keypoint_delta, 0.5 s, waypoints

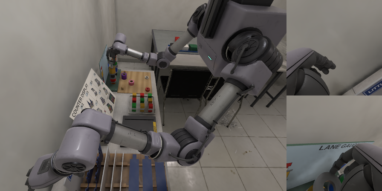R -210 581 1015, -2 100 -3, -64 1 76, 35, tips 15 12 124, 23 78 125, 5 45 64, -12 42 57, -28 39 52. L -218 486 158, 0 100 2, 100 0 2, 96, tips 15 12 123, 26 -105 124, 5 -106 125, -16 -106 122, -40 -102 103. Base. Camera 1633, 5 68 74, 100 -7 0

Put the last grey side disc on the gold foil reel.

R501517498489501512508500489t501508499i499493499m500500500r500499501l500500500 L500500500 B500500500
